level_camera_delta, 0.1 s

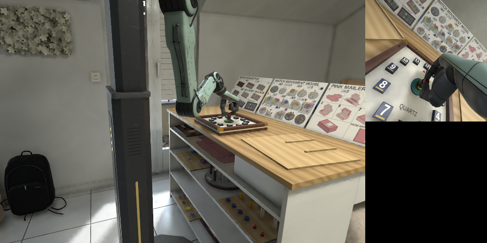R 289 305 1312, 7 100 -1, 93 -6 37, 3, tips 23 40 128, 24 69 131, 8 54 76, -13 52 67. Base. Camera 371, 0 25 97, 100 0 0

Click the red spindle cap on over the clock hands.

R500499501500500500497t500504498i501496498m500500500r500500500 B500500500
